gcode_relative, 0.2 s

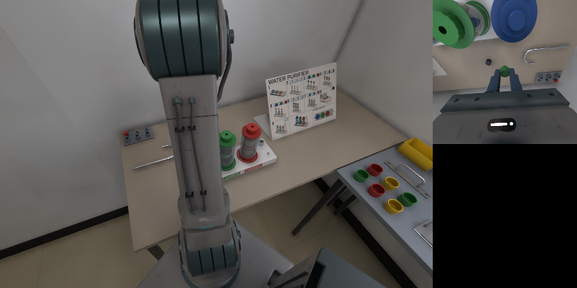R 382 -318 1078, 17 -11 -98, 52 86 0, 19. Base. Head -52 49. Camera -29 88 1609, 40 -52 -75, -79 -61 0

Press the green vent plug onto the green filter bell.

G91 G1 X-42.4 Y-9.9 Z19.4 A-0.1 B-0.2 C0.3 S0.2
